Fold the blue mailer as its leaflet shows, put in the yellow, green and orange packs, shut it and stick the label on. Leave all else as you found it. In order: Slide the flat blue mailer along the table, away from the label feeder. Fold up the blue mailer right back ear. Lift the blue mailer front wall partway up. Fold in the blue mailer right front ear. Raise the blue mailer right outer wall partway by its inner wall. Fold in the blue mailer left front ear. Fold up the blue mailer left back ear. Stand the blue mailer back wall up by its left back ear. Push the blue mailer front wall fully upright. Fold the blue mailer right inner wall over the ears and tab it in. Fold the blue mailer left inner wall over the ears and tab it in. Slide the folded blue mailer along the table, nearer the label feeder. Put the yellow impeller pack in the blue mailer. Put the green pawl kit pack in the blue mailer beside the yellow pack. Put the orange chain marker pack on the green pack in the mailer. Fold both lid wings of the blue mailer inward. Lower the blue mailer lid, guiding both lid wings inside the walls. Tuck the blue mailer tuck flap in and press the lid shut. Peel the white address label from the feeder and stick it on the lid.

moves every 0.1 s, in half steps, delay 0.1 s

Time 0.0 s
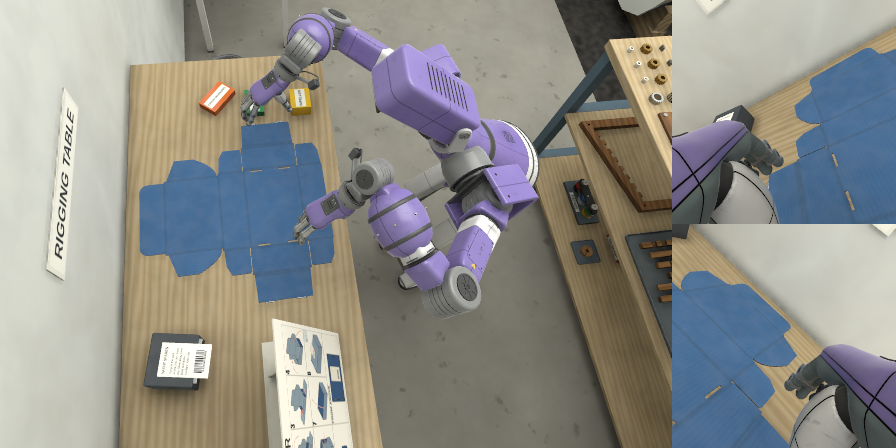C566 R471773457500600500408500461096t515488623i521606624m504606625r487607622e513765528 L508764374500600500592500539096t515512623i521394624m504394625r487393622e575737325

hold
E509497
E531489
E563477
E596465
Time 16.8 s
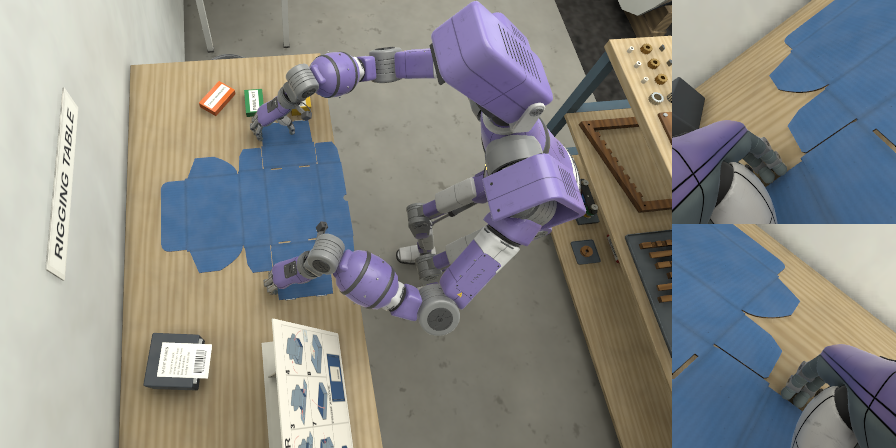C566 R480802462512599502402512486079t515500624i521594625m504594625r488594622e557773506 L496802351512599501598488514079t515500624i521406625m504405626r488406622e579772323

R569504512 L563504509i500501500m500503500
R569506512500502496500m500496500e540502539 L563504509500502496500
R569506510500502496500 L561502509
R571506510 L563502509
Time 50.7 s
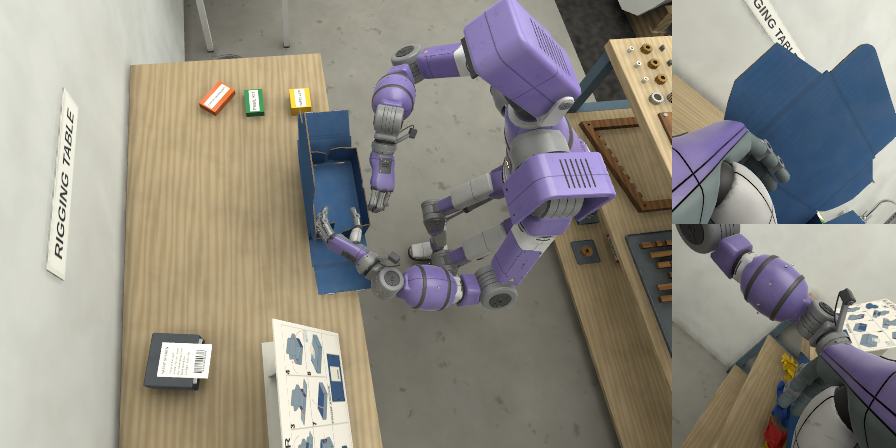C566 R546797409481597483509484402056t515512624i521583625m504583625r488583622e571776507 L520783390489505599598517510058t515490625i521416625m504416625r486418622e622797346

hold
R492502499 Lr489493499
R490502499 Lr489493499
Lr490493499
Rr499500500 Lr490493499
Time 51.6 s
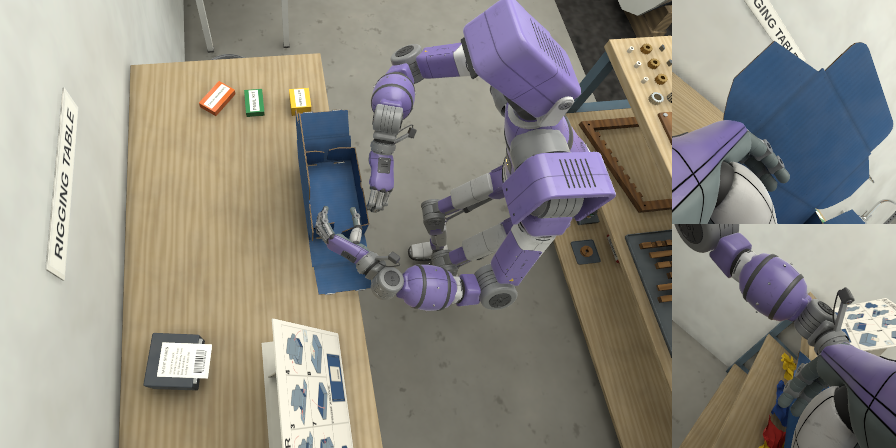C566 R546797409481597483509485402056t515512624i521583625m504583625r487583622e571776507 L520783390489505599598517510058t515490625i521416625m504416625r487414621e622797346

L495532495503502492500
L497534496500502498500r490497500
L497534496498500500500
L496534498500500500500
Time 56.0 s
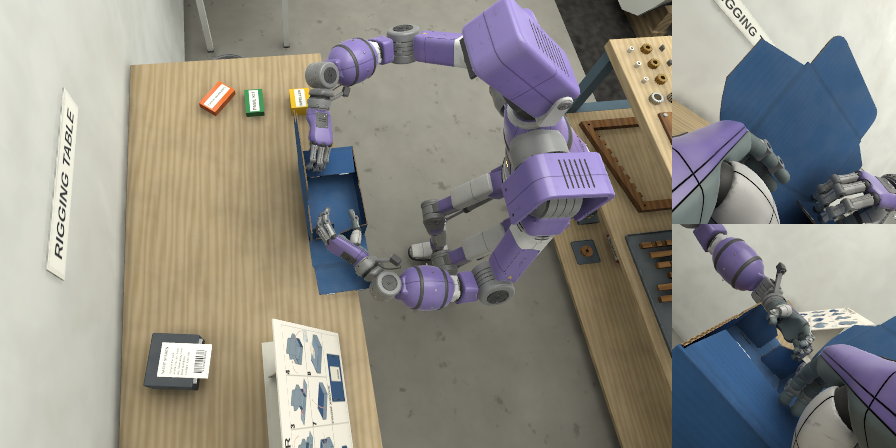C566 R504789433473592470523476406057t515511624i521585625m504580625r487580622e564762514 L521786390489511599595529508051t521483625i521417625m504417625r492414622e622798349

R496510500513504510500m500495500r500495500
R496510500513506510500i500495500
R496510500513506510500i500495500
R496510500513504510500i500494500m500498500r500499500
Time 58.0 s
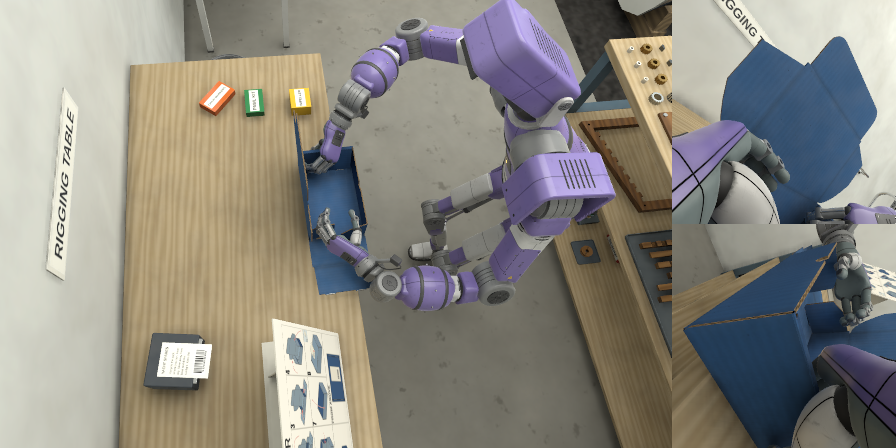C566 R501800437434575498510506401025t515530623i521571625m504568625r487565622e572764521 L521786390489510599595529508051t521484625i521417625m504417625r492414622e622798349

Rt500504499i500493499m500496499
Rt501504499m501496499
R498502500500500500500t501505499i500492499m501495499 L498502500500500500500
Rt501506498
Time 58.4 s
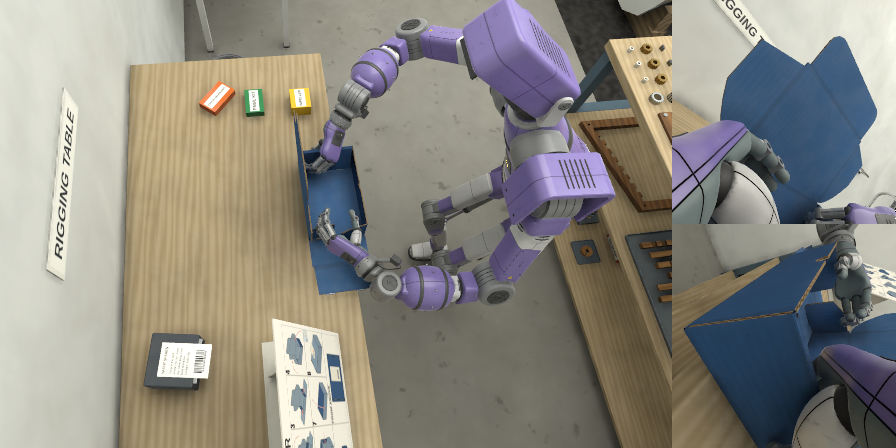C566 R501799437433575497511506401022t516531623i521570625m504566625r487565622e572765521 L521786390489512599595530507054t518486624i521417625m504417625r490414622e622798349

Rt501510498i500490498m500493499r500497500
Rt500512497i500490498
Rt501513496i500489497m500493498 L498508502
Rt501515495i500488497m500492498r500498500
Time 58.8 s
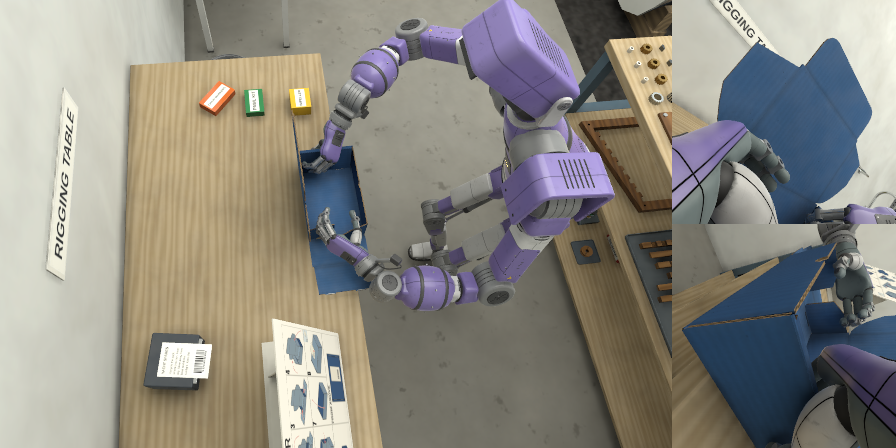C566 R501799437433575497511506401021t516531623i521568625m504565625r487562622e572764521 L521786390489511599595530507055t517488624i521417625m504417625r489414622e621798349

R498506504t501516495 L500514502502500496500
R498508504502500498500t501517494i499487497 L502524502505500495500
R497508506494494497500t501518494m501491498r500496499 L502526504505500495500
R497506508484486496500t501519493i500486496m501491497
R497506510478480497500 L500524504
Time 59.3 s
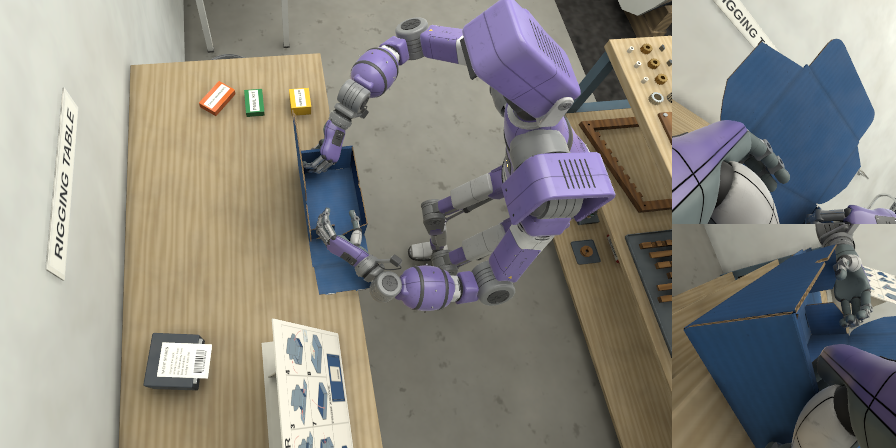C566 R501800438434575490516500401019t515532623i520568625m504565626r487561622e573763523 L521786390489510599595529508053t520485625i521417625m504417625r491414622e622798349

R495504511476478497500t502520493i500485496m501490496
R495502509476478497500
R495500509476480499500t502520493i499483495m500489495r501495498
R497500506482486500500t502521492i499482494m500487495r501493497
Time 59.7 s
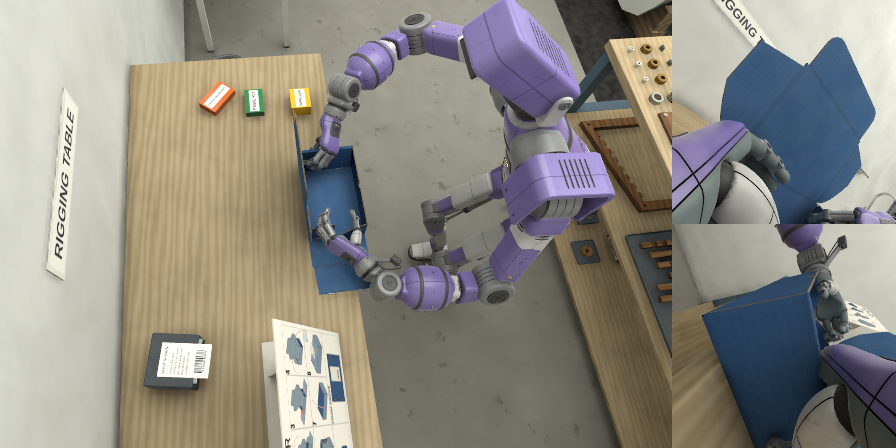C566 R501799439438572469529485406015t516535622i521566625m504564626r487561622e576764525 L521786390489510599595529508053t521485625i521417625m504417625r491414622e622798349

Rt502522491i499482494m500487495
R498502500504502500500
R498504498516512502500
R499506494520518502500
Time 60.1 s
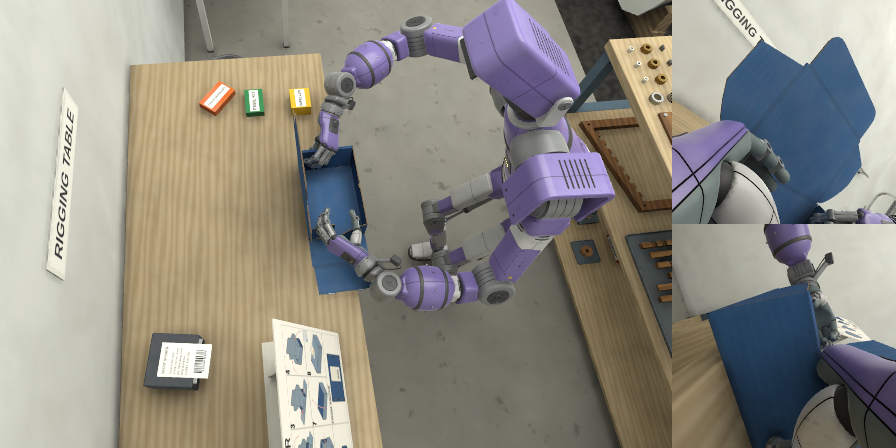C566 R501799439438573471529487405013t516535622i520564625m503562625r487560621e575763525 L521786390489511599595529508053t521485625i521417625m504417625r491414622e622798349

R499506492522520503500
R499508492524522501500t502523490i500485495r501496499
R499510494524522501500
R497510496516516500500t502526489i500487496m501491497
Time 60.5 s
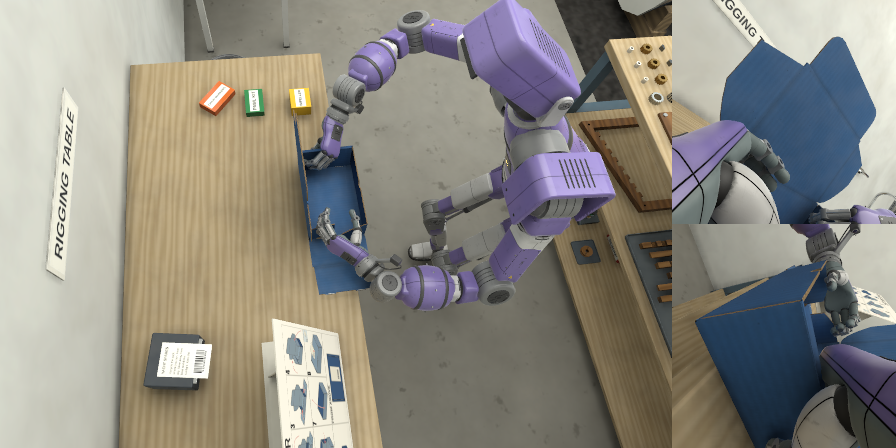C566 R501799438434575491516501401013t516534623i520562624m503560624r488558621e572761523 L521786390489511599595529508053t521485625i521417625m504417625r491414622e622798349

hold
hold
R495510505492492497500
R495508507483484494500
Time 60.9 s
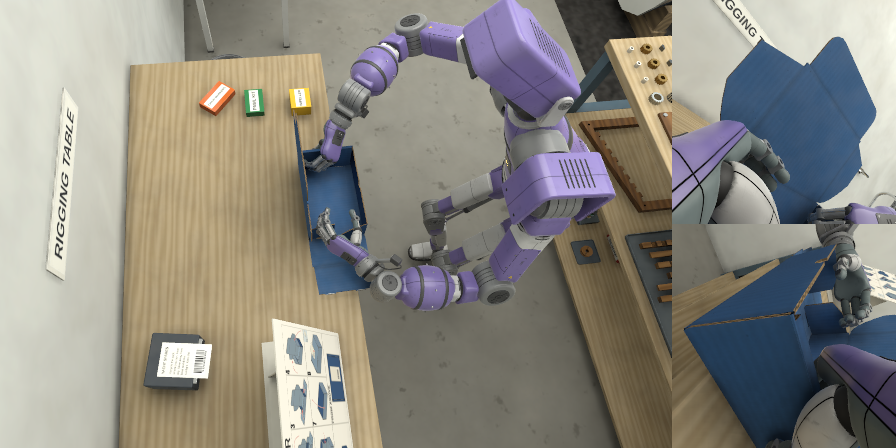C566 R501799438434575493514503401013t516533623i520562624m504560624r488558621e572761523 L521786390489511599595529508053t521485625i521417625m504417625r491414622e622798349

R495506509479480493500
R495506509476480495500
R493504507476480495500
R493502505476480495500
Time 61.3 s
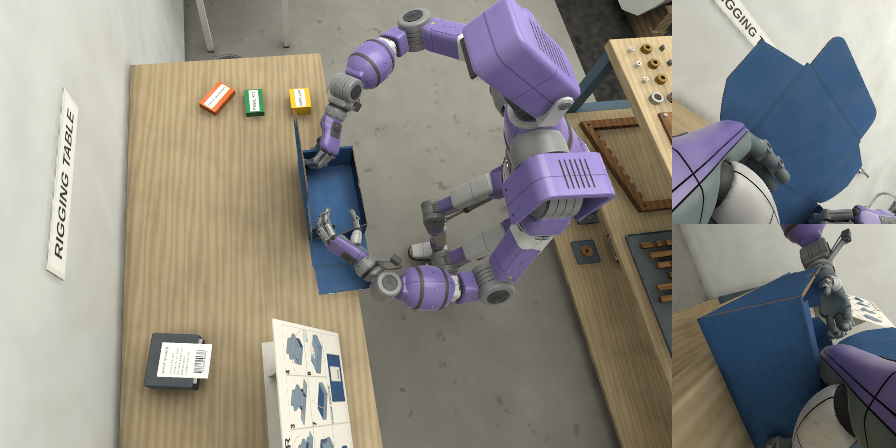C566 R501799439439574473527488404011t516536622i520562625m504561625r488559622e574761525 L521786390489511599595529508053t521485625i521417625m504417625r491414622e622798349

R496502502484488496500t501522490m501490495r500495498e502510496
R496502500
hold
hold
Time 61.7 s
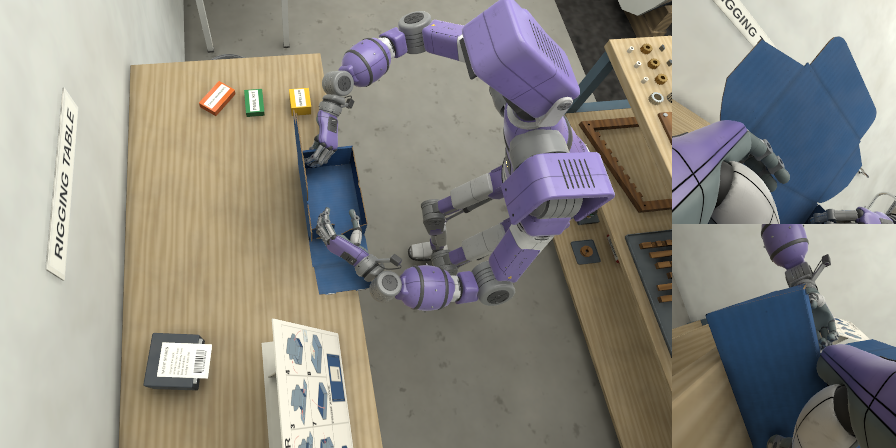C566 R501799439442573464533480408009t516537622i520562625m504560625r487560622e574762525 L521786390489511599595529508053t521485625i521417625m504417625r491414622e622798349

R496502498500500500500
R498502496508508501500
R499504494516516504500
R499506490522518505500
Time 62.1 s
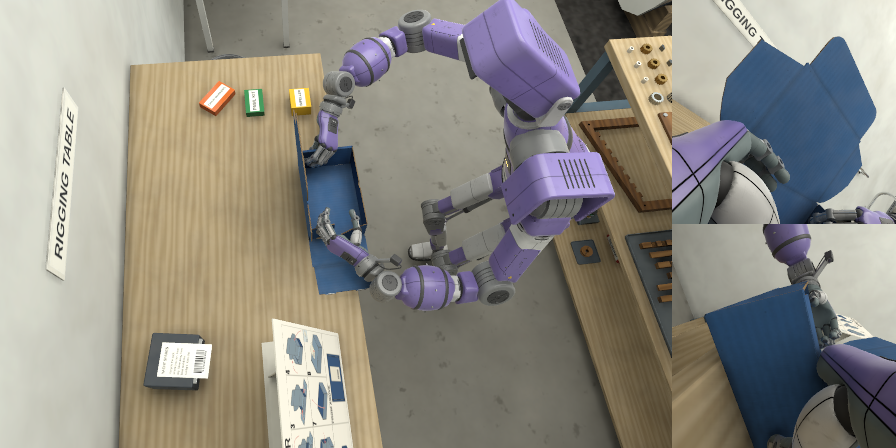C566 R501799439439574473527487405008t516537622i520561624m505560625r487559621e573759526 L521786390489511599595529508053t521485625i521417625m504417625r491414622e622798349

R501506490522520503500
R501508490522520503500
R499510492522520503500
R499508494514514502500t502524490i500491497r501498500
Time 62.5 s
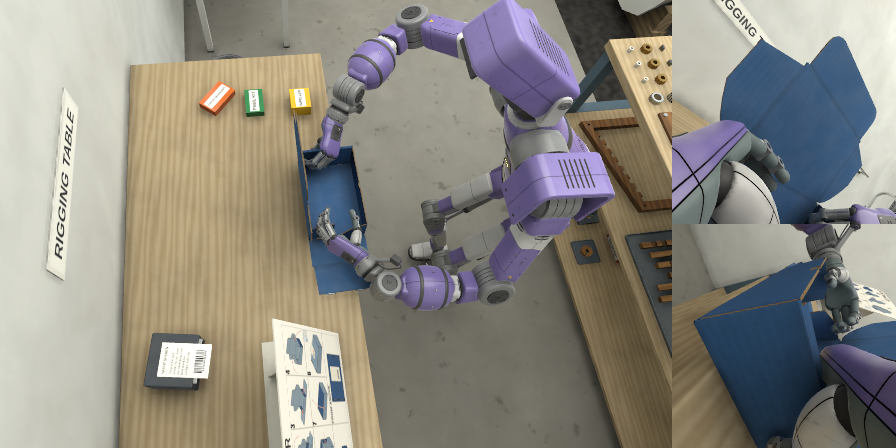C566 R501799438435575492515502401009t515535622i520559624m505559624r487557620e570758524 L521786390489511599595529508053t521485625i521417625m504417625r491414622e622798349

hold
hold
Rt502525489i500493498m500494498
hold
hold
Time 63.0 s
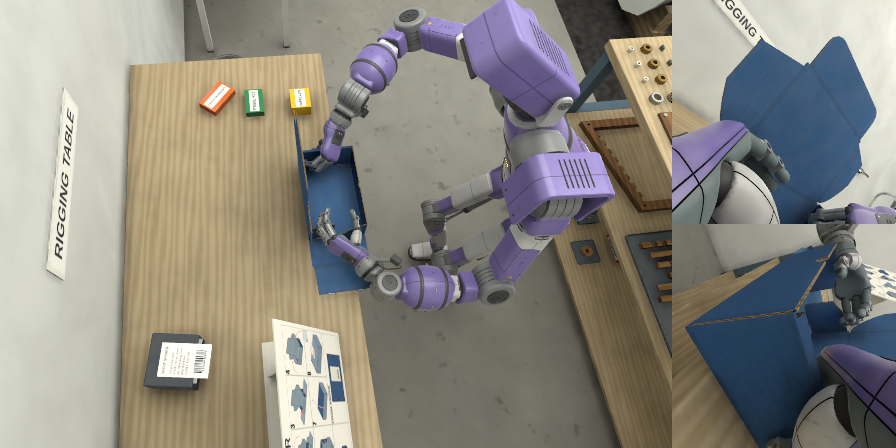C566 R501799438433575497511506401009t515535623i521559624m504558624r488557621e570758523 L521786390489511599595529508053t521485625i521417625m504417625r491414622e622798349

R498508502492490497500
R498508504482482496500
R497506506476480497500t503528488i500489497m500490497r500497499
R497504506476478497500
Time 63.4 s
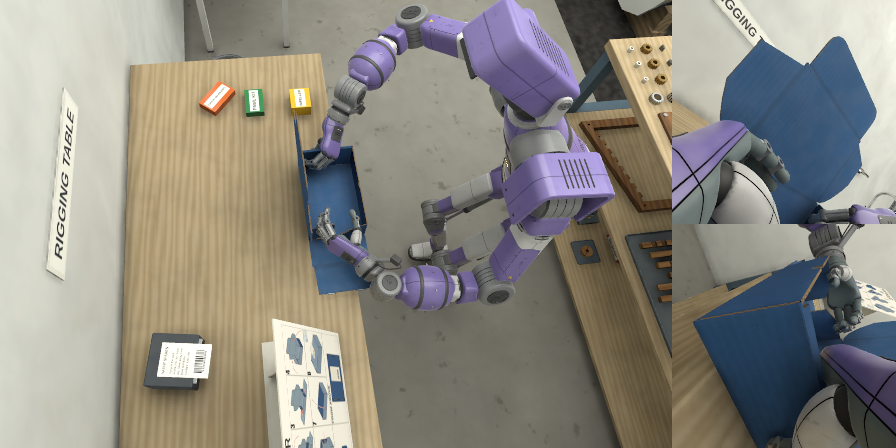C566 R501799439436574479523493403007t515537622i521559624m504558624r488558621e572756526 L521786390489511599595529508053t521485625i521417625m504417625r491414622e622798349

R495504505476480497500
R496502503476480499500
R496502502484486502500
Rr500495498
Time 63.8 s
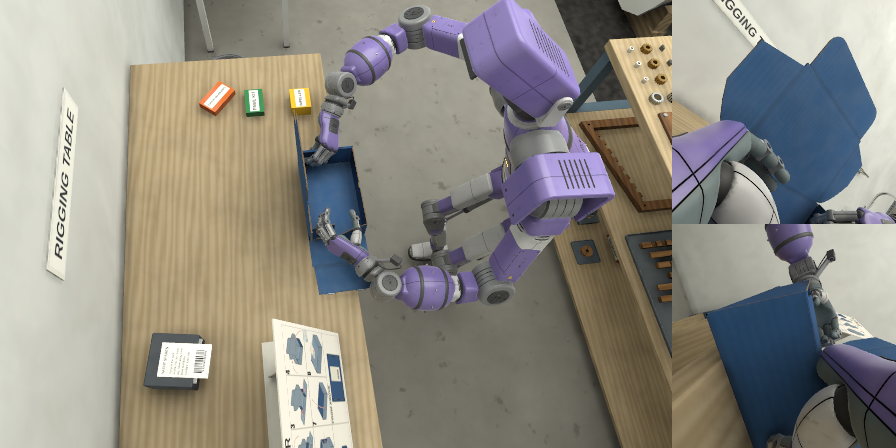C566 R501799439440572464533481407005t516537622i521557624m504557625r488558621e574759526 L521786390489511599595529508053t521485625i521417625m504417625r491414622e622798349

hold
hold
R498506498503504508500t501520492i499494498m501492496e501490506
R498508496510512515500t500517494i499496499m501493497r501496499
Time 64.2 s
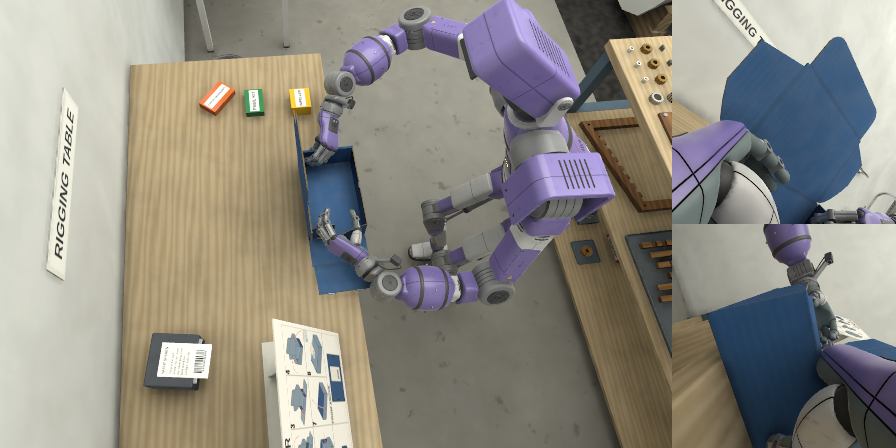C566 R501799439439572467530483406005t516538622i521558624m504557625r487558622e573757527 L521786390489511599595529508053t521485625i521417625m504417625r491414622e622798349

R501510492512516518500t500514495i499497498
R503512492514518520500t499511496i500497499m500493496
R503518488513518522500t499510496i500497499
R503522490515520524500t499510496i500499500m500494497e522556487
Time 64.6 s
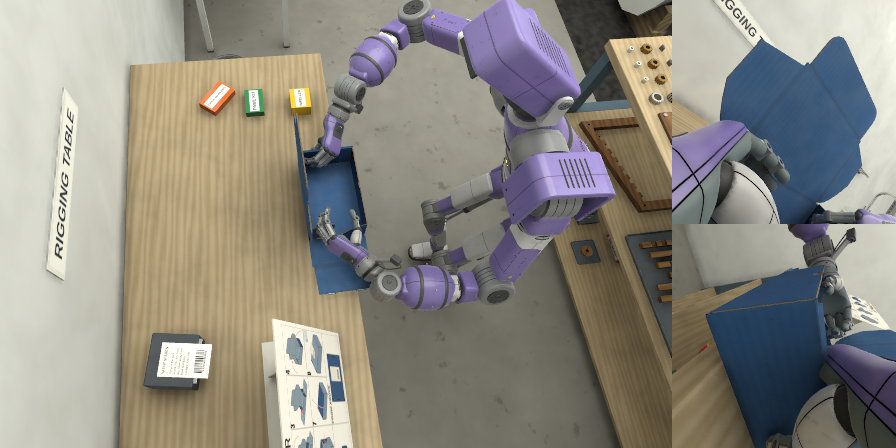C566 R501799439429568484519496402006t516536623i521558624m504557625r488557622e572755528 L521786390489511599595529508053t521485625i521417625m504417625r491414622e622798349

R501526494513518522500t500510496i499496498m500496498r500498499e526566481
R498532498m500497499
R498540500i500497499
R498546502501500508500t501512497
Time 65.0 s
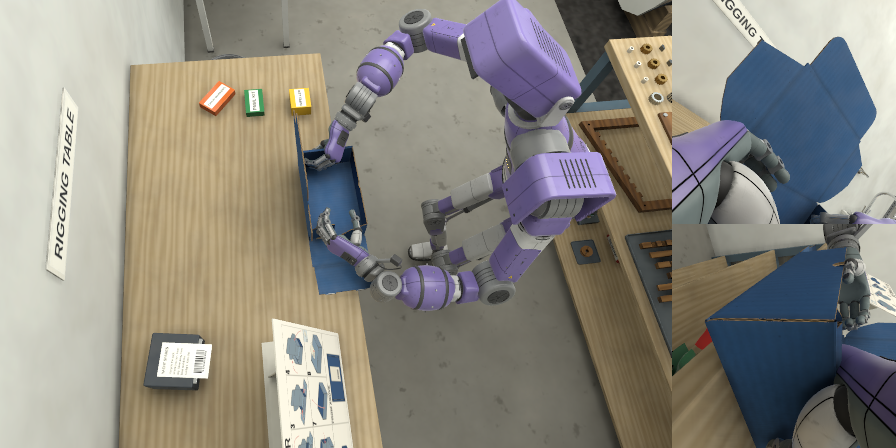C566 R502800438424564494511503401006t514534623i520555623m504555624r488555621e574761525 L521786390489511599595529508052t521484625i521417625m504417625r491414622e622798349

R498550502t502512497i500499500
R496550502
R494504499500500500500 L494504499500500500500
R494504499500500500500
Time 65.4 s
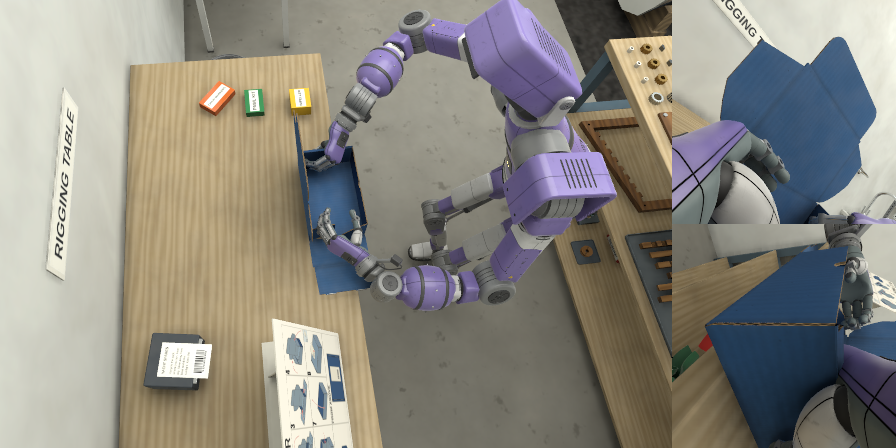C566 R502800438428569496510505401006t513534624i520556624m504555624r488555621e573760525 L521786390489512599595530507053t520486625i521417625m504417625r490414622e621798349

R492504497t503513496i500496499m501496499
hold
hold
hold
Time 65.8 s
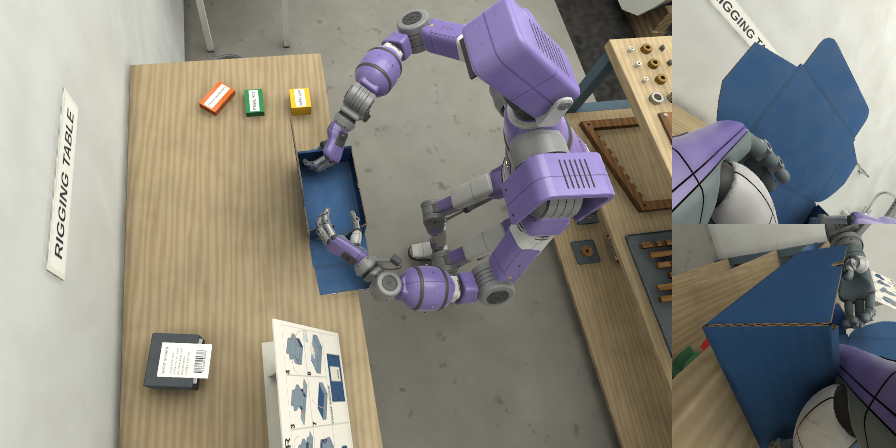C566 R501800438426567496510505401006t514534624i521555624m504555625r488556621e573761525 L520786390489511599595531507056t517488624i521417625m504417625r489414622e621798349

R500516500499498508500t502515495i500496498m500495498r500498499
R500528502499498510500t502517494i500494498m500494498
R500540504499498510500t503518494m500495498
R502548504499498512500r500499500
